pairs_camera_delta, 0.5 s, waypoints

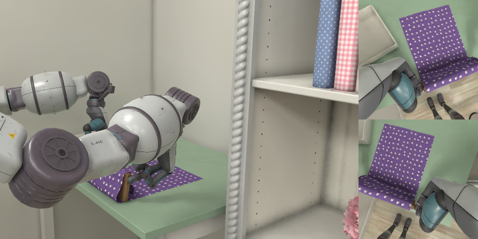R -129 168 1142, -80 59 -10, 46 71 54, 0, tips 29 54 100, 26 59 153, 9 54 93. L -313 111 1373, -42 70 -58, -46 -71 -54, 0, tips 29 -54 100, 28 -52 151, 8 -54 93. Base. Camera 496, 2 -97 -22

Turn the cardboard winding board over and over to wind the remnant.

R: position x=+36 y=+19 z=+34 rotation rx=+3.5 ry=+1.1 rz=-3.9 thumb thumb_x=+0 thumb_y=+0 thumb_z=+0 index index_x=+0 index_y=-1 index_z=+0 middle middle_x=+0 middle_y=+1 middle_z=+1 | L: position x=+36 y=+19 z=+34 rotation rx=+3.6 ry=+0.5 rz=-4.3 thumb thumb_x=+0 thumb_y=-1 thumb_z=+0 index index_x=+0 index_y=+1 index_z=-1 middle middle_x=+0 middle_y=+0 middle_z=+0 | base forward=+0 left=+0 turn_left=+0.0
